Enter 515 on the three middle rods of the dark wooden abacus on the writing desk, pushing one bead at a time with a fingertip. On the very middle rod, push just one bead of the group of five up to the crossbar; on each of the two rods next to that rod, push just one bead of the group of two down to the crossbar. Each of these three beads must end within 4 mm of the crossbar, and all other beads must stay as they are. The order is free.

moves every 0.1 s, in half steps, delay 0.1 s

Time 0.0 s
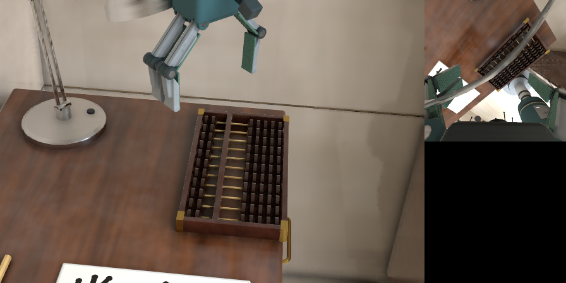C536 R502655500500600500577500564164e626488470

hold
R505502497499502504500
R511506495500506512500
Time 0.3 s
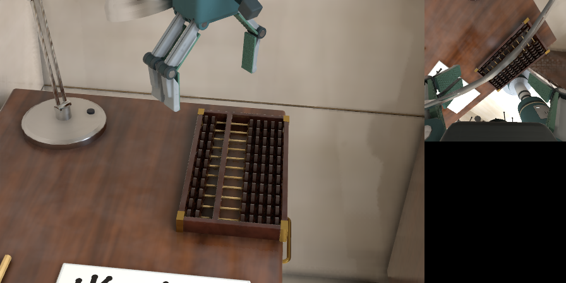C536 R502655499499600500578501563164e626488470

R517514494501512520500
R519524495502518529500
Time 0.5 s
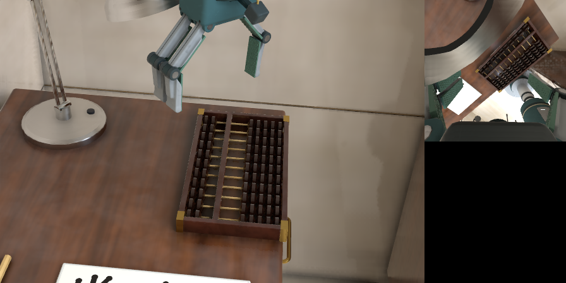C536 R504656499492600500580506560164e631486469

R514534500499524534500
R505542507497528536500
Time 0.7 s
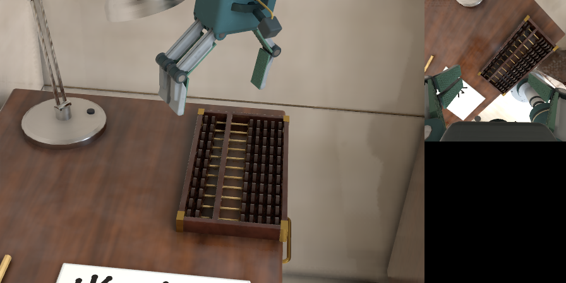C536 R506660498479598502584517552164e635485469

R498548516493532533500
R495548522492534529500
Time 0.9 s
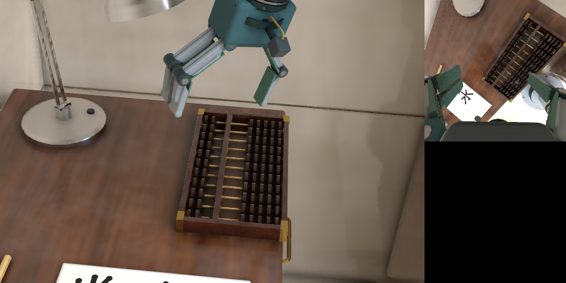C536 R505666500467594503587529541164e635486469

R492550527488536527500
R492552531485536522500
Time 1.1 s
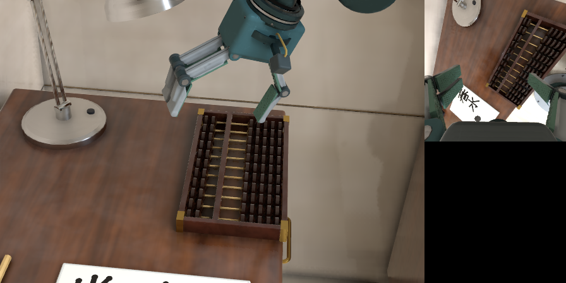C536 R504672503457590504588540527164e630487472

R493548533485534518500
R494546531486532514500
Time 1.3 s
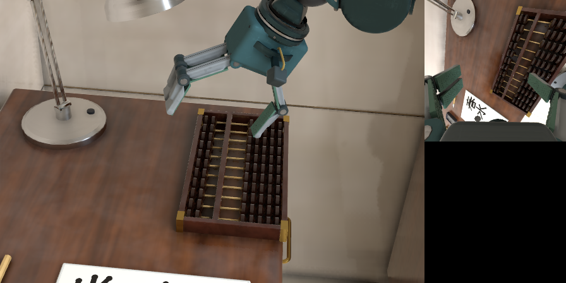C536 R504677507450587504586549512164e623489476

R496538526487526508500
R499528520489518505500
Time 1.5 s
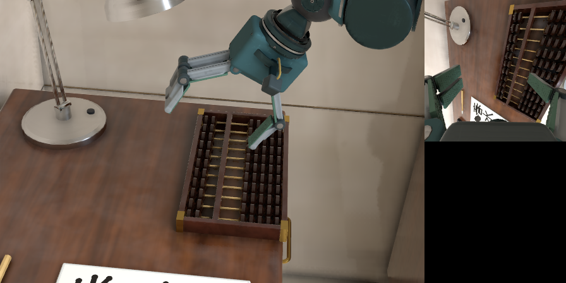C536 R503682510447584505584553500164e616491479

R500518512494512501500
R499510508496508499500
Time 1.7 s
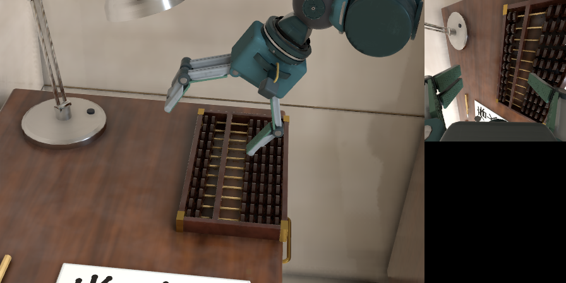C536 R503684511446584505583555494164e613493481

R499504504
hold
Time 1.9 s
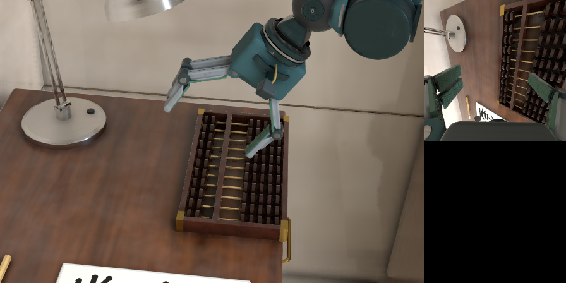C536 R503684512446584505583555492164e612493481

R500500500
R500502500
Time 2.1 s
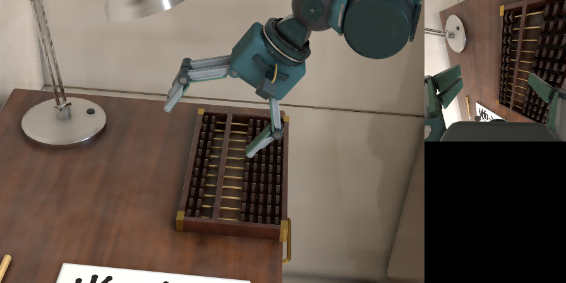C536 R503684512446584505584554492164e613493481

hold
hold
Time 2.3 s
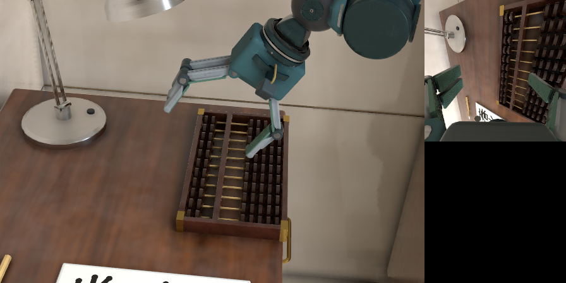C536 R503685512446584505584554492164e612493481

R500502500
R500518500
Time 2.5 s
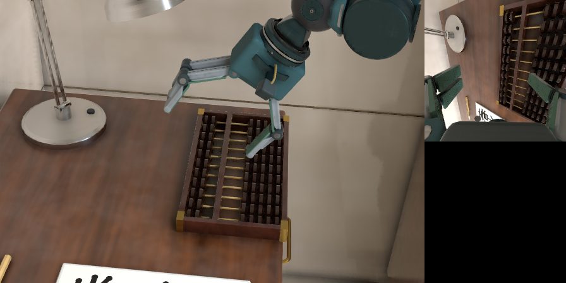C536 R503685512446584505584554492164e612493481

R498532502
R498534502
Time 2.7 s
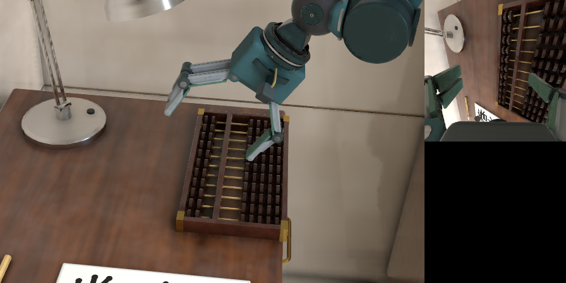C536 R503688512446584505583555492164e607495483

R498526500
R492516501
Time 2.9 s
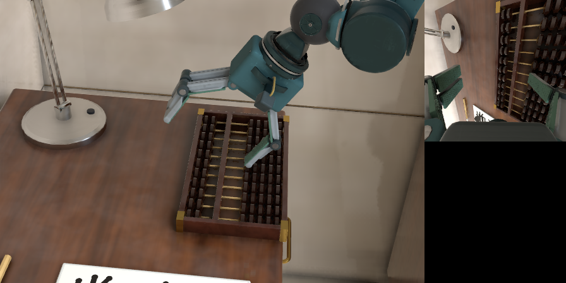C536 R503692512445584505583555492164e604497485

R484506502
R475500503
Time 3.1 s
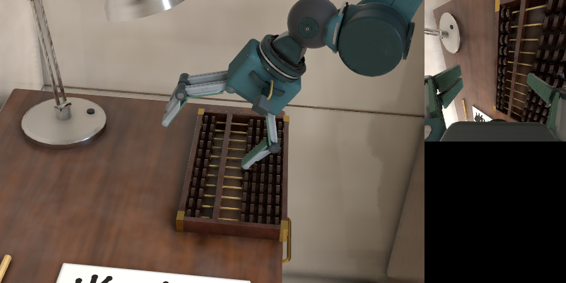C536 R501692512446584505584554492163e602498485

R471500504
R471502504
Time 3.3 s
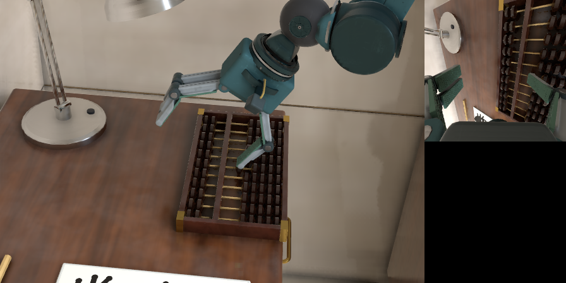C536 R498692513447584505584553492163e601498485

R473500502
R475492503
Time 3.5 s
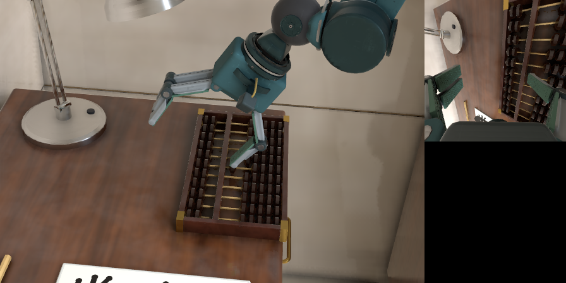C536 R495692513447585505584553492164e600498485

R476484499
R462484483
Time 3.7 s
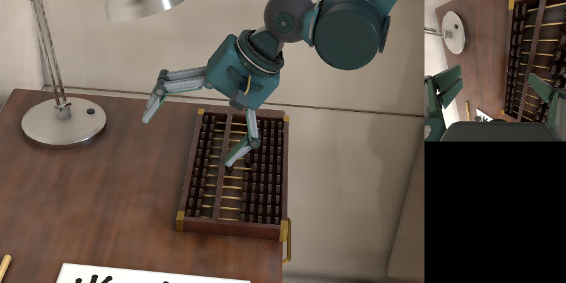C536 R492690513447585505584553492164e601498484

R450486469
R453498471
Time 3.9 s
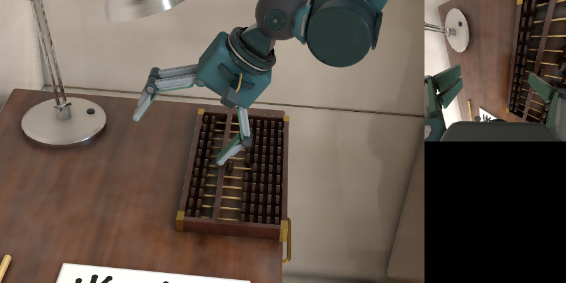C536 R487689510447585505584553492164e600498482

R469508480
R483518490499500504500
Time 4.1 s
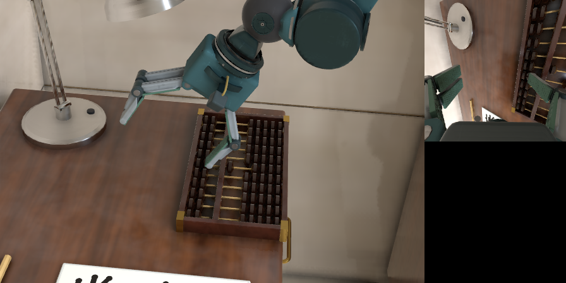C536 R483690507447585505584553492164e598499481

R498518498
R508512499
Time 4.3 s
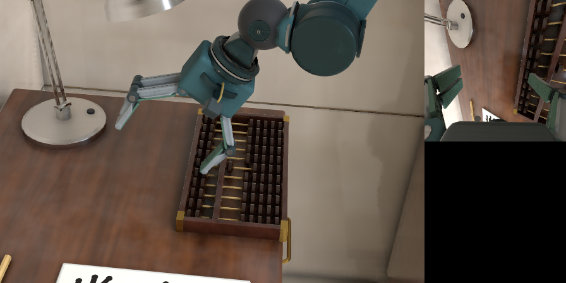C536 R482692507446584506584554492164e595501482

R518506498
R523502497
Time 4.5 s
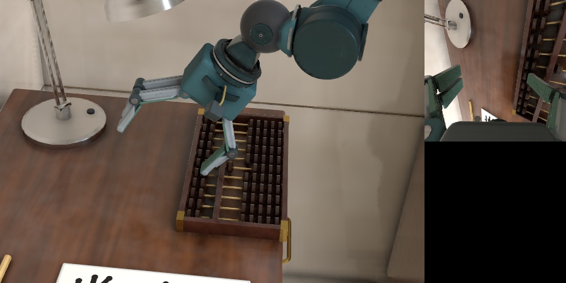C536 R484692507446584505584554492163e595500482

R520498499
R512490500
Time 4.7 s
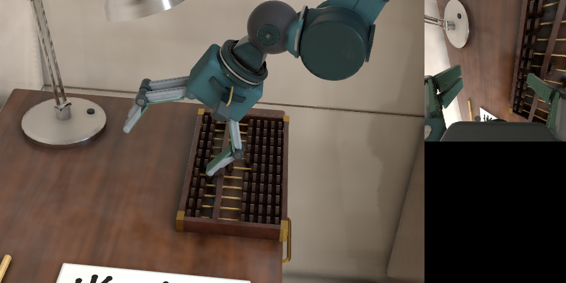C536 R487692506446584505583554492163e597500482

R501482506
R490480529
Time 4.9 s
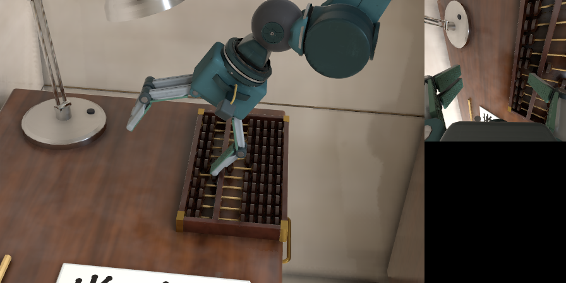C536 R487690507446584505584554492164e599499481

R482486554
R483498566
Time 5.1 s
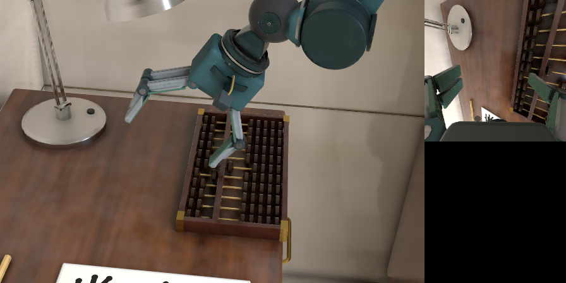C536 R485688513446584505584554492164e600498483

R490510561
R497520538
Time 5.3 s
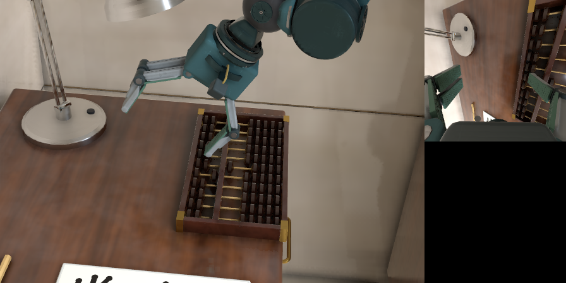C536 R484689520446584504584554492164e598500487

R500522512
R508514499
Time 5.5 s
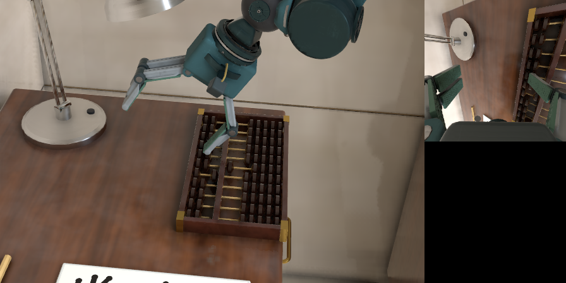C536 R484692521446584504583555492164e596501489

R517504496
R523502497
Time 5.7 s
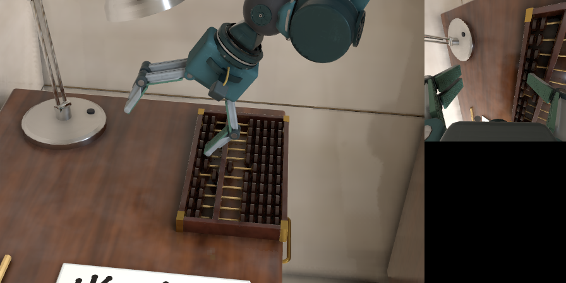C536 R486692521446584505584554492163e596501489

R523502497
R512502498
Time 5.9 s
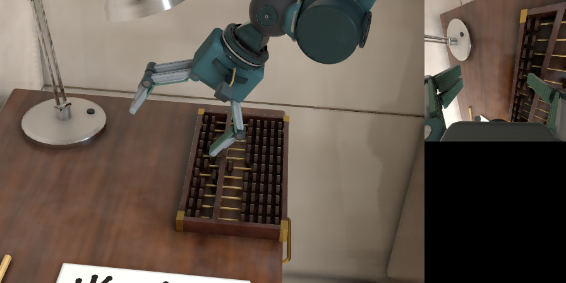C536 R488692521446584505583554492163e597501489

hold
hold
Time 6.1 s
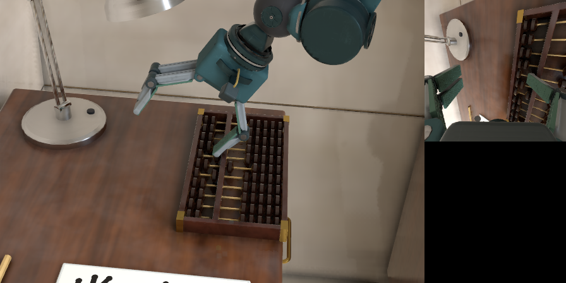C536 R489692521446584505584554492163e598501489

hold
R500488500
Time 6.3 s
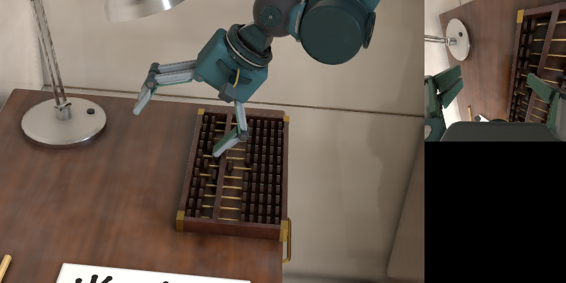C536 R489692521446584505584554492163e598501489

R502472500
R512456498500500500500
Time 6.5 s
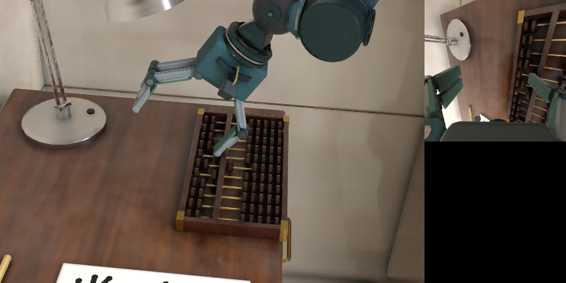C536 R489689521446584505584554492164e601499487

R525444495500500498500
R548440488501500496500
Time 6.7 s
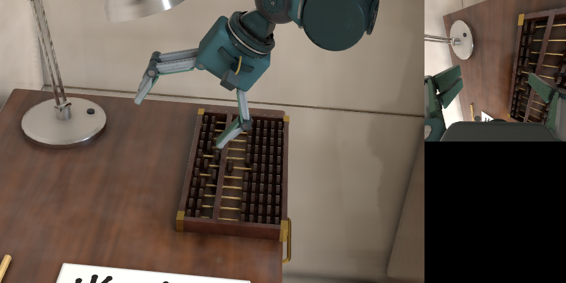C536 R491683520448585505585553492164e609495484

R565442485
R579448483500502498500
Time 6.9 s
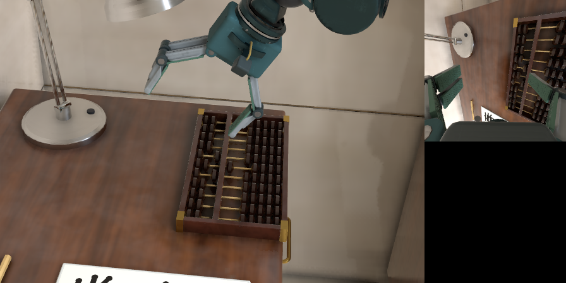C536 R498676518449586505586551492164e620490480

R583460481499502496500
R573472484
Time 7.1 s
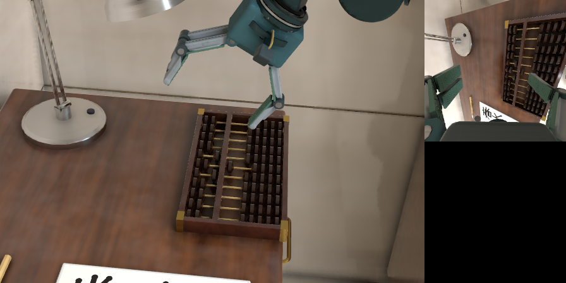C536 R508671516451587505586550491164e631487476

R558480488500500498500
R538490491
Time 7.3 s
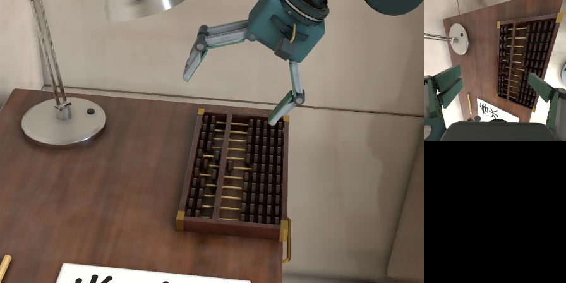C536 R515669515451587505587549491164e638485473

R519496495
R506500499
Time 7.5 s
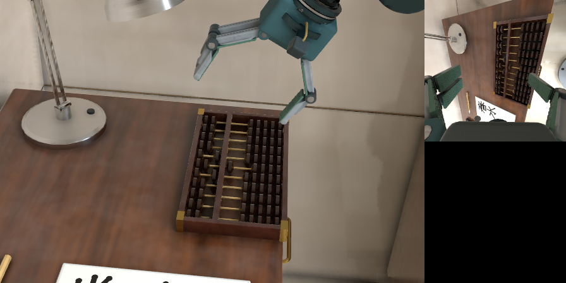C536 R517668514451587505587549491164e641485472

hold
hold
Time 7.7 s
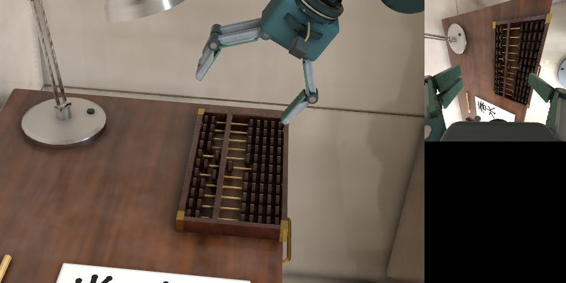C536 R517668514451587505587549491164e641485472

hold
hold
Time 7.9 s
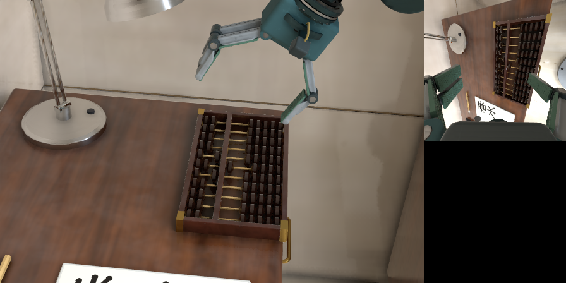C536 R517668514451587505587549491164e641485472

hold
hold
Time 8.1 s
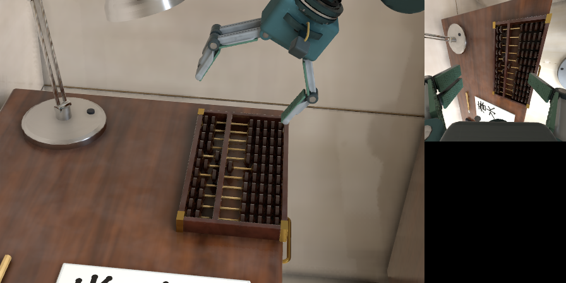C536 R517668514451587505587549491164e641485472

hold
hold
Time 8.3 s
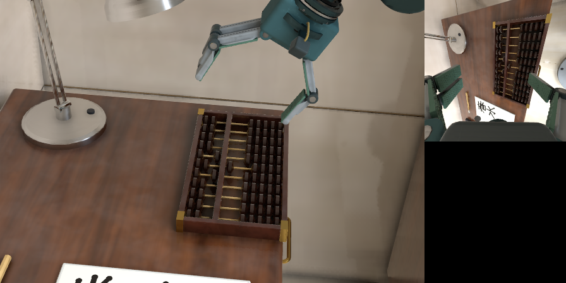C536 R517668514451587505587549491164e641485472

done
